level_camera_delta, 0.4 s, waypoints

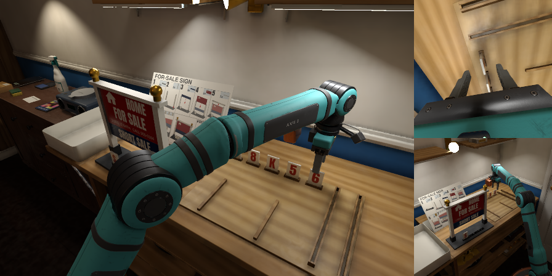R 340 495 637, 0 100 0, -57 0 -82, 58. Base. Camera 600, -2 52 85, 100 4 0

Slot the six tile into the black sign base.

R500527500500500500462 B500500500
